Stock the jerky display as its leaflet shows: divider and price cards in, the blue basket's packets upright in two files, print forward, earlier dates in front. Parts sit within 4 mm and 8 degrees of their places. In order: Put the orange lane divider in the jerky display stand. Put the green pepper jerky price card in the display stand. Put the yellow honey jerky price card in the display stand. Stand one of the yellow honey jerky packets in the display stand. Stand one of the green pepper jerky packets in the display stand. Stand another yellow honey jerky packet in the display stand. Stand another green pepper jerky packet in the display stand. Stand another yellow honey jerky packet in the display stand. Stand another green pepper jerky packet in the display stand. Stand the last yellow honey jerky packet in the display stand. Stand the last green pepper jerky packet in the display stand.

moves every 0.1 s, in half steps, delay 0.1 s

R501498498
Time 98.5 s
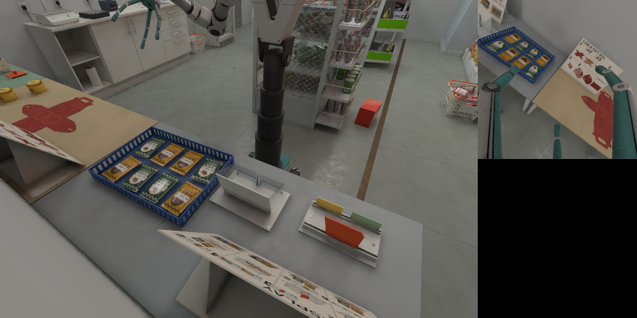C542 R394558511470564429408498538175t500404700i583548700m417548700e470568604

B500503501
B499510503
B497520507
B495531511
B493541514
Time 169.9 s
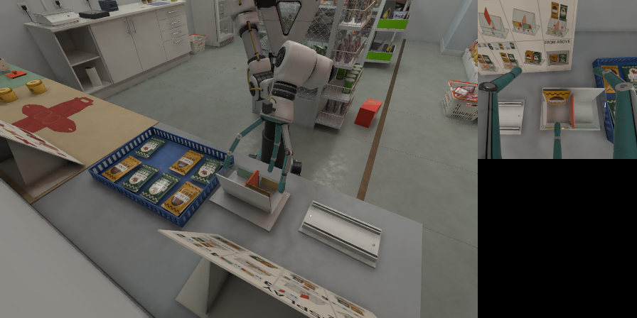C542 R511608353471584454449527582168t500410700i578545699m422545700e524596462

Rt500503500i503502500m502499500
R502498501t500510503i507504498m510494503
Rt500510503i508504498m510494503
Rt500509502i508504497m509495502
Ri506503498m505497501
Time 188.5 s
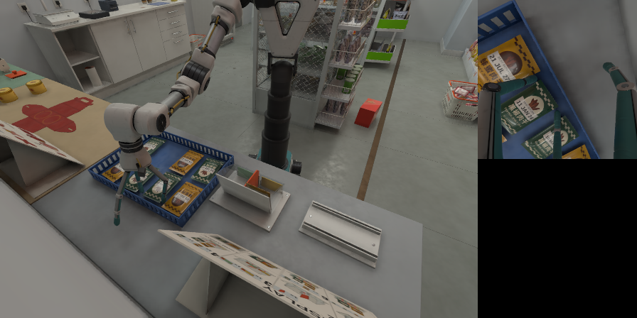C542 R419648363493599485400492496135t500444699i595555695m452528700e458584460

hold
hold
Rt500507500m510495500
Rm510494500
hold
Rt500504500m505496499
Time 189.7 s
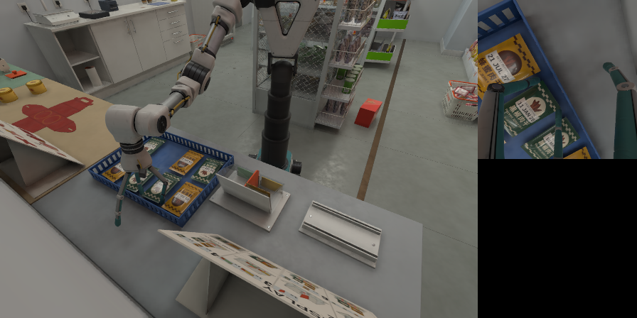C542 R419648363493599484400492496126t500452700i595555695m459528699e458584460

Rt500505499
hold
hold
R502478501
R503458502497500501500
R506428506491500504500
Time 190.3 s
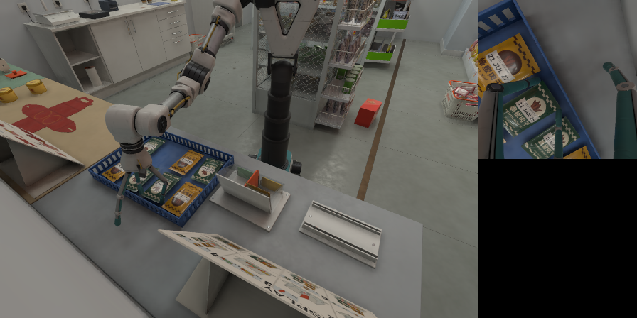C542 R419647363493599485400492496125t500452699i595555695m459528699e458584460

R511412513486500508500
R524398522477502514500e491540553
R543392530470502519500
R575390543461504523500t500497501
R601390554454504526500t500496501
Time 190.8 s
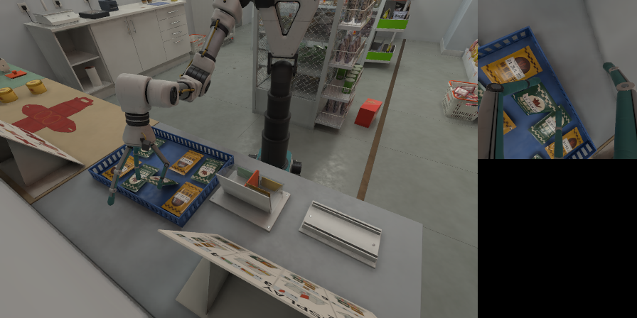C542 R423628366484594470402482498125t500453699i595555695m459528699e457591468

R619392558449504527500t500495501m505495500
R626394559448504529500t500498500m504498500
R626396559446504531500t500501500e550558595
R621402554448504529500t500503500e548548587
R588432536463502522500e532530559
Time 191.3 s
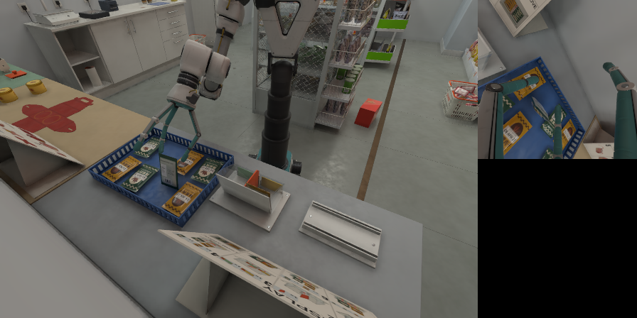C542 R446603376464570439408464512122t500449700i595555695m465522699e467607489

Re517514529
R513490501
hold
hold
hold
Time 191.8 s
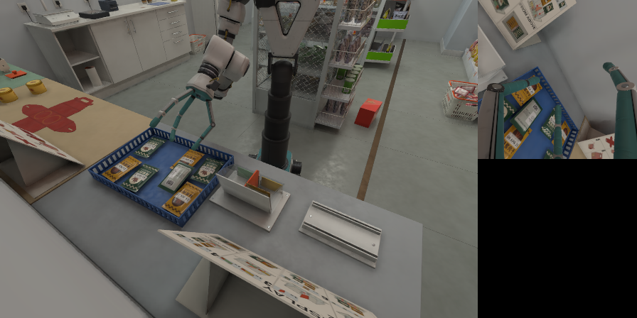C542 R454596379459560431410459517120t500450700i595555695m466522699e471611497

Rt500494500m489505501
hold
Rt500495499m489505500
Rm494503499
hold
